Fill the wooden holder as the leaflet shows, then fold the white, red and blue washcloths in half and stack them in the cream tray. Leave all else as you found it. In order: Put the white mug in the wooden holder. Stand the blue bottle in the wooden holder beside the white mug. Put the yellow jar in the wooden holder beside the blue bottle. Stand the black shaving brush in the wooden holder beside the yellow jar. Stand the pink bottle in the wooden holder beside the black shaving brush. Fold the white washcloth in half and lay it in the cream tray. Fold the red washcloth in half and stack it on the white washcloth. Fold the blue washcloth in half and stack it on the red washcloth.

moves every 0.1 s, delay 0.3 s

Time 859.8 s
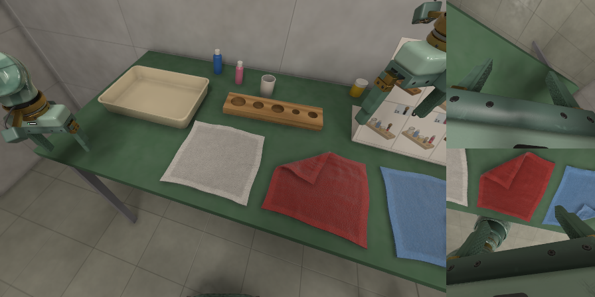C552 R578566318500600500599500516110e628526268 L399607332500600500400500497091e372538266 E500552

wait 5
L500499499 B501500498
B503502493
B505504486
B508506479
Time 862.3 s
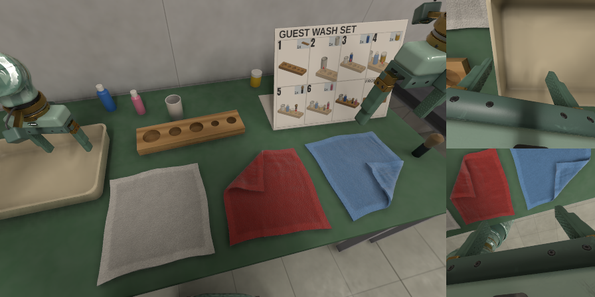C552 R578566319500600500599500516110e628526270 L399607332500600499400500496091e371538262 E500552

B526516437
L501499500 B524515442
B521515447
B519513453
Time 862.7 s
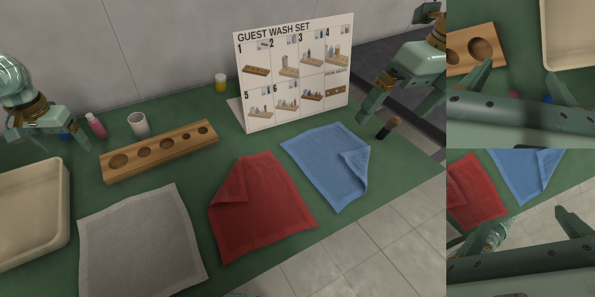C552 R578566319500600500599500516110e628526270 L399607332500600499400500496091e371538262 E500552

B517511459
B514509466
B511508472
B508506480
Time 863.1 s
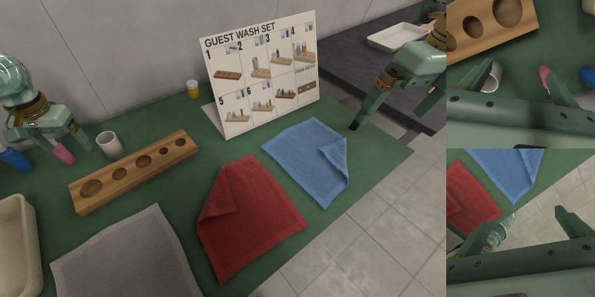C552 R578566319500600500599500516110e628526269 L399607332500600499400500496091e372538264 E500552

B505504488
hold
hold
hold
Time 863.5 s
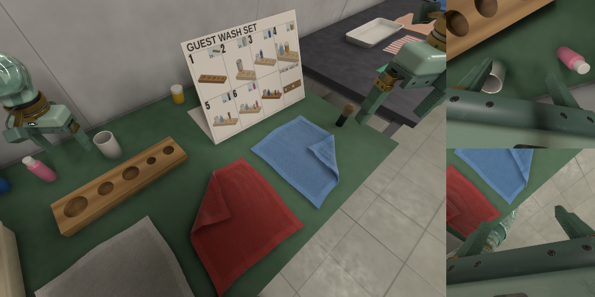C552 R578566319500600500599500516110e628526268 L399607332500600499400500496091e372538266 E500552

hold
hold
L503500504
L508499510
